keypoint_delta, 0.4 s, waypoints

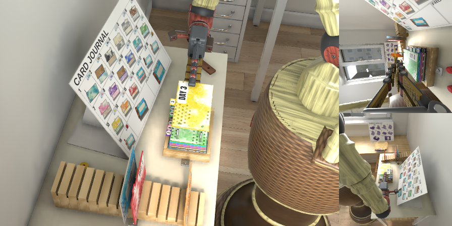R 108 945 901, -13 16 -98, 1 99 16, 2. Camera 1876, 3 77 64, 100 -5 0

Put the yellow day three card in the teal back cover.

R499502490498506501499497500
